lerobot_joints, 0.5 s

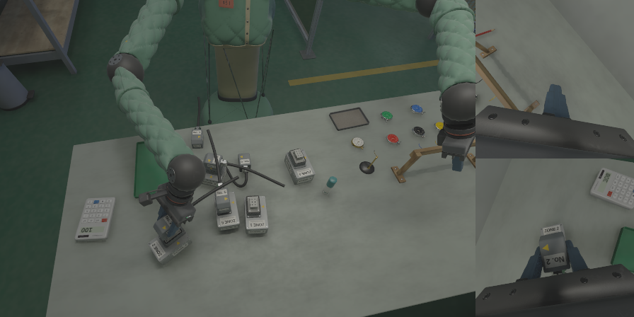R joints 83 17 -72 55 -134 95 81, 1098 -187 137, 32 -38 -87, -76 -65 0, 42. L joints 107 55 -105 76 70 -81 72, 958 617 225, 32 39 -86, 77 -64 0, 0. Torso joints 560. Camera 1344 15 875, -53 -1 -85, 0 100 -1
{"right_j1.pos": 83.4, "right_j2.pos": 17.5, "right_j3.pos": -72.4, "right_j4.pos": 55.3, "right_j5.pos": -134.4, "right_j6.pos": 94.9, "right_j7.pos": 81.3, "right_grip.pos": 38, "left_j1.pos": 106.7, "left_j2.pos": 55.5, "left_j3.pos": -104.6, "left_j4.pos": 76.4, "left_j5.pos": 70.1, "left_j6.pos": -81.0, "left_j7.pos": 72.0, "left_grip.pos": 0, "t1.pos": 560.5}

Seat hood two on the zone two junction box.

{"right_j1.pos": 82.1, "right_j2.pos": 17.5, "right_j3.pos": -72.9, "right_j4.pos": 55.2, "right_j5.pos": -135.1, "right_j6.pos": 93.5, "right_j7.pos": 82.3, "right_grip.pos": 29, "left_j1.pos": 106.7, "left_j2.pos": 55.5, "left_j3.pos": -104.6, "left_j4.pos": 76.4, "left_j5.pos": 70.1, "left_j6.pos": -80.9, "left_j7.pos": 72.0, "left_grip.pos": 0, "t1.pos": 560.6}
